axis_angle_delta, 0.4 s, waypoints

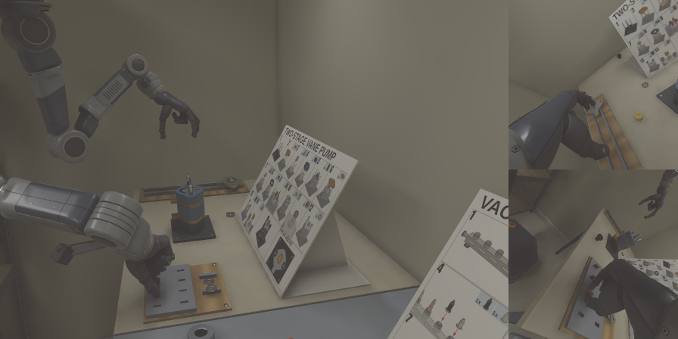R 345 -232 880, 26 7 -96, 2 100 7, 4, tips 15 33 124, 16 61 126, 7 44 75, -10 40 66, -22 39 60. L 433 343 1068, 1 -1 -100, -100 0 -1, 81, tips 15 1 124, 24 -95 125, 6 -95 125, -10 -41 66, -21 -39 60. Base. Camera 383 -959 1308, 21 94 -27, 97 -22 -2

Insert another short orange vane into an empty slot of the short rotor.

right position: 0.0 0.0 -0.2; rotation: 0.81 0.58 -0.01 0.2; gripper: 0.0; thumb: 0.0 0.5 0.0; index: 0.1 -0.8 0.0; middle: 0.0 0.0 -0.1; ring: 0.0 0.0 0.0; little: 0.0 0.0 0.0
left position: 0.0 0.0 0.0; gripper: 8.1; thumb: 0.0 0.0 0.0; index: 0.0 0.0 0.0; middle: 0.0 0.0 0.0; ring: 0.0 0.0 -0.1; little: 0.0 0.1 0.0
base: 0.0 0.0 0.0
